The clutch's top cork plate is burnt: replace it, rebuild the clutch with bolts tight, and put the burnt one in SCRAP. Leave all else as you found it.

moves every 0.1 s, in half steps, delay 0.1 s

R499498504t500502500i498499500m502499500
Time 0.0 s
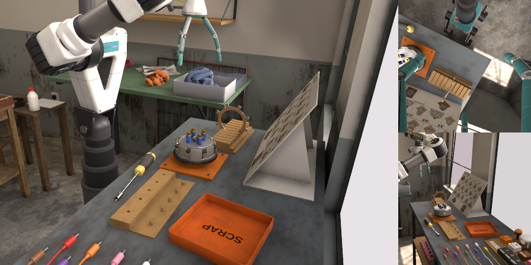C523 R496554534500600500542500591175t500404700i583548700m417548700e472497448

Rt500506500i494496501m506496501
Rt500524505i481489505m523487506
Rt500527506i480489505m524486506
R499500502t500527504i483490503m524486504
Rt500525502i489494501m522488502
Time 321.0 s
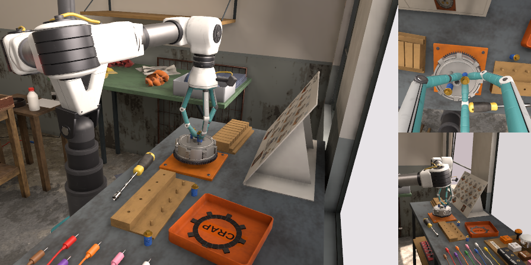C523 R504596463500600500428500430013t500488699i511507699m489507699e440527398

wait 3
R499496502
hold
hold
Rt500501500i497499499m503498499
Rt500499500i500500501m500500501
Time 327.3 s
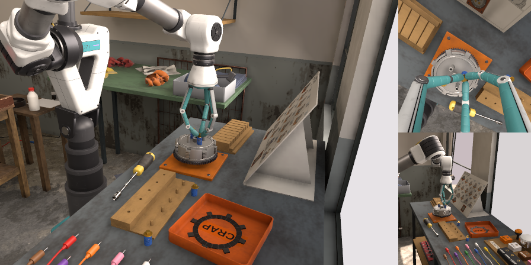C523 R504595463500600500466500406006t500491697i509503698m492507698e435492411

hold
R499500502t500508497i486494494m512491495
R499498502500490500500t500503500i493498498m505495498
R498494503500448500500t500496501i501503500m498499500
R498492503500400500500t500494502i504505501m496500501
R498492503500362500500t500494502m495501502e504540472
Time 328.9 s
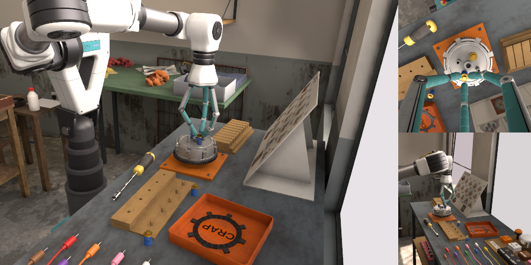C523 R504594463500600500593500538016t500486700i513507699m487507699e437509402

R499498502500338500500e503530490
R498500503499338502500
R499498504499338502500
R499498504500338500500e503528492
R500496503500338500500
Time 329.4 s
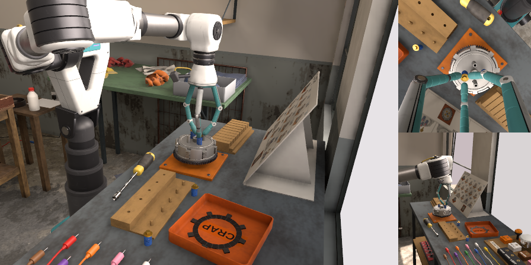C523 R504594463500600500506500600016t500486700i513507699m487507699e438515400

R499498502500338500500
R499498502500338500500e502530491
R499498504500338500500
R498498503500338500500e501526493
R499498504500338500500
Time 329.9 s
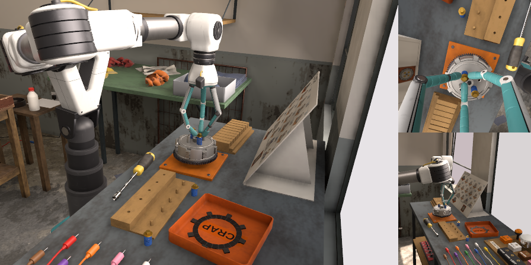C523 R504594463500600500413500549016t500486700i513507699m487507699e439521399

R499500502500338500500e502522497
R499504504500338500500
R500508503500346500500
R500506503500386500500
R499502502
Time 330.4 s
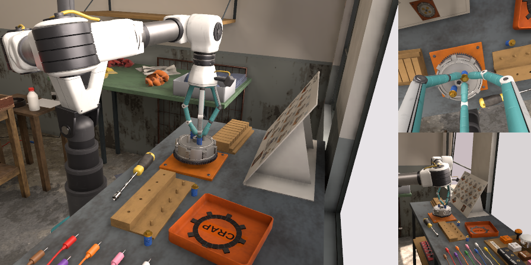C523 R504595463499600500417499445016t500486700i513507699m487507699e440526399

R498500503
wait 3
Ri496498500m504498500
Rt500501500
Ri499500500m501500500
Rt500507498i494496497m507497497
Rt500508497i492495496m508496496
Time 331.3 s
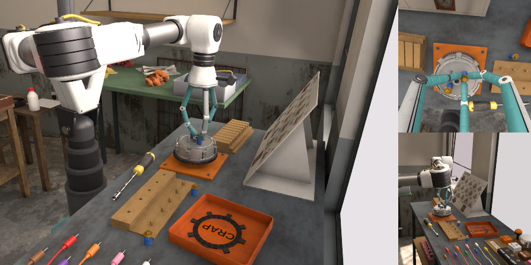C523 R504595463500600500428500430015t500486700i512507700m488506700e440528398

Rt500508498i491495497m509495497
R499500502500526500500t500506498e494496495
R499500502500574500500t500506498i492496497m508496497
R499502502500620500500t500506498i491495497m509495497e492484497
R499502502500648500500t500507498i489494496m511494496
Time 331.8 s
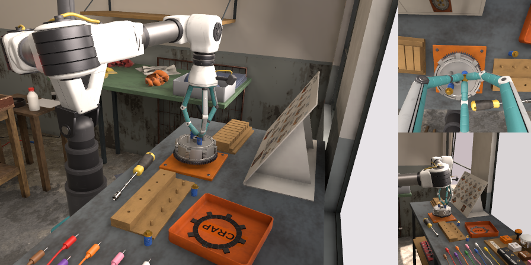C523 R504595463500600500420500440007t500491698i509505698m491505698e440527398

R499502502498658499500t500508497i488494495m512493495e491476498
R499502502498662499500t500510497i486493495m513492495
R499502502500664500500t500511496i485492494m515492494
R499502502500664500500e494478501
R499502502500664500500
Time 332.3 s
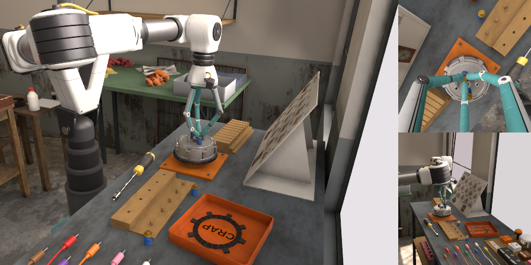C523 R504595463500600500408500539007t500491698i509505698m491505698e439522399

R499502502500664500500
R498502503500664500500e496476505
R498502503500662500500
R499502504500662500500e497472508
R499502504500662500500
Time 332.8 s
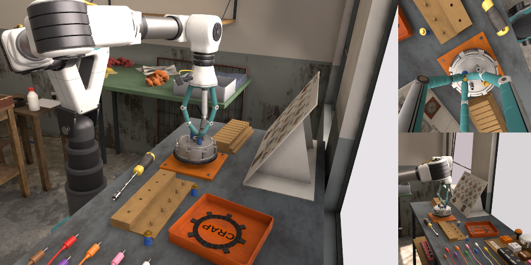C523 R504595463500600500496500600007t500491698i510505698m492505698e438517400

R499502504500664500500e495474506
R500502503500664500500
R499502504500664500500e495470509
R499502504500662500500
R500502503500662500500e496468512
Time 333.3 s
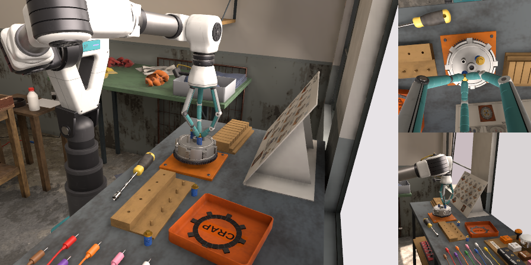C523 R504595463500600500588500547007t500491698i509504698m492505698e438512401

R500502503500662500500
R500502503500664500500e496466515
R500502503500664500500
R500502503500664500500e495460519
R500502503500664500500
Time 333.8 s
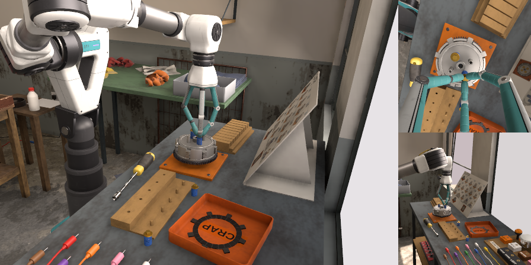C523 R504595463500600500581500441007t500491698i509504698m491505698e437505404

R500502503500664500500
R500502503500662500500e496462522
R500502503500636500500
R500502503500588500500
hold
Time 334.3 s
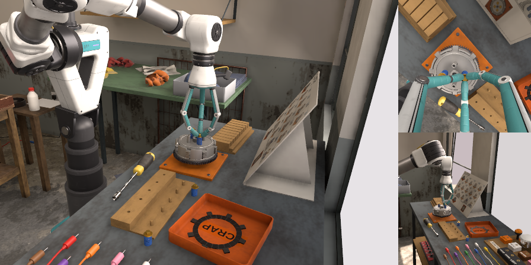C523 R504595463500600500485500401007t500491698i509505698m492505698e436496408

hold
R499502502500504500500
hold
hold
R499500502m514492494
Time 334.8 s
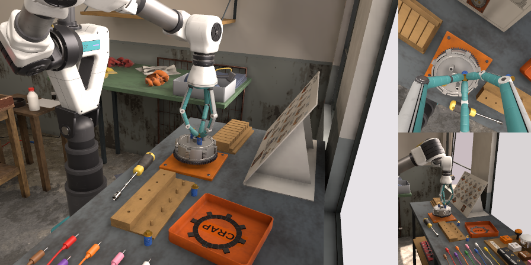C523 R504595463500600500466500406007t500491698i510505698m492505698e435495409

R500498503500492500500t500506498i489495496m510494496
R500496503500450500500t500499500i497499499m502499499
R500494503500402500500t500495501i502502501m497502501e500528480
R499492502500362500500t500494501i504502501m496503501
R499494502500346500500t500496501i504502501m496503501e501538476
R499496502500340500500m498501501
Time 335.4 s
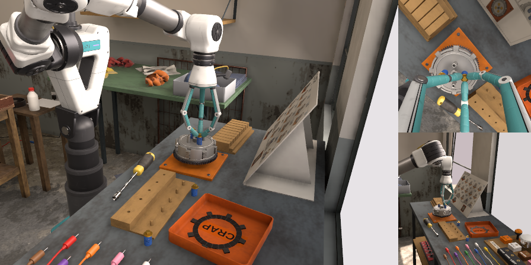C523 R504595463500600500507500400013t500487699i511506699m489507699e436498407

R500498503500338500500
R499498502500338500500e502540478
R500498503500338500500
R499498502500338500500
R499498504500338500500e504536485
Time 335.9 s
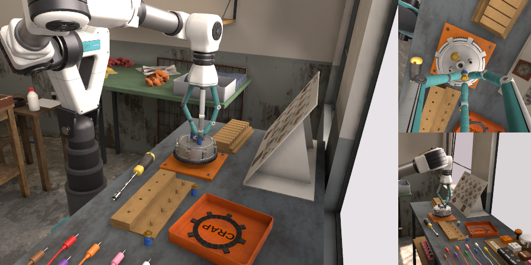C523 R504594463500600500592500462017t500485699i513507699m487508700e436506403

R500498503500338500500
R498498503500338500500
R498498503500338500500e503536487
R499500502498338499500
R500498503498338499500e503528492
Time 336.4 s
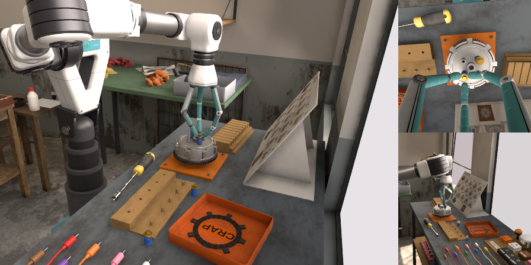C523 R504594463500600500575500567017t500485699i513507699m487508700e438513401

R499498504498338499500
R499498504499338502500e506528495
R499498502499338502500
R498498503500338500500e501522493
R498500503500338500500
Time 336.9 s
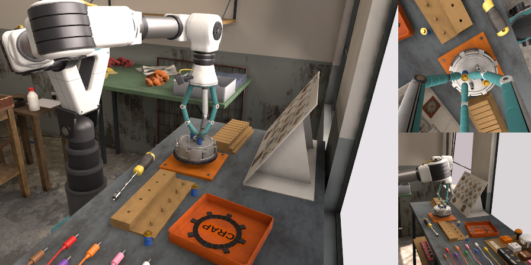C523 R504594463500600500473500596017t500485699i513507699m487508700e439519399

R500500503500338500500
R500498503500338500500e504528495
R499496504498338499500
R498498503500338500500e501522496
R499502502500338500500
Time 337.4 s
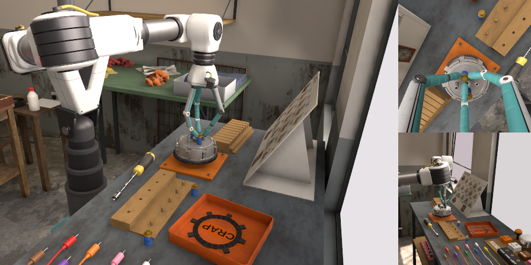C523 R504595463500600500402500517017t500485699i513507699m487508700e439524399

R499508502500346500500
R500508503500388500500e499522494
R499504504500436500500e498510496
hold
Rm501500499
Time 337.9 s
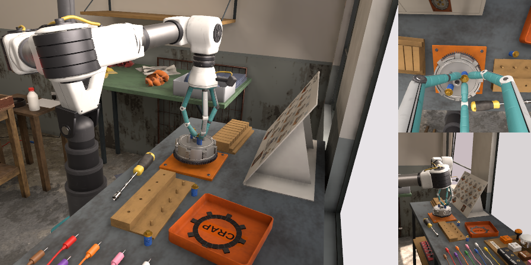C523 R504596463500600500426500433017t500485699i513507699m487508700e440528398

R499498502i499500500
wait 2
Rt500504500i496497500m504498500
hold
Rt500501499i498499499m501499499
Rt500505498i492496497m508495497
R499498502500526500500t500506497i491495496m509495496
